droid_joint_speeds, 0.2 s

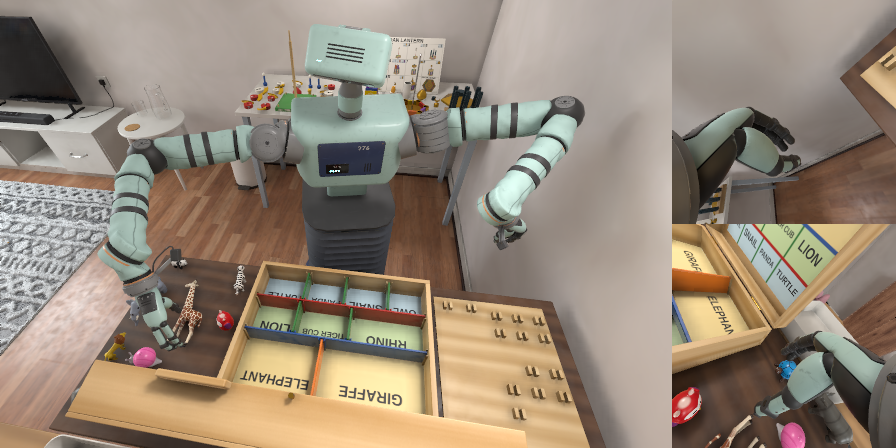R joints 45 94 -41 93 120 -54 13, 528 -433 152, -7 16 -99, 97 22 -4, 72, tips 13 -3 104, 20 82 105, 6 81 106. L joints 111 95 -113 131 -141 132 -82, 333 403 160, -25 -3 -97, 13 -99 0, 15, tips 13 -25 104, 20 -53 105, 5 -53 105. Torso joints 193. Base. Camera 881 -86 818, -70 4 -71, 6 100 -1

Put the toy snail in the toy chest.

[-0.17, 0.06, -0.05, -0.34, -0.33, 0.25, 0.01, 0.12, 0.000, 0.000, 0.000, 0.000, 0.000, 0.000, 0.000, 0.000, 0.000, 0.00, 0.00, 0.00, 0.00, 0.00, 0.00, 0.00, 0.81, 0.000, 0.000, 0.000, 0.000, 0.000, 0.000, 0.000, 0.000, 0.000, 0.000, 0.000, 0.000, 0.00]
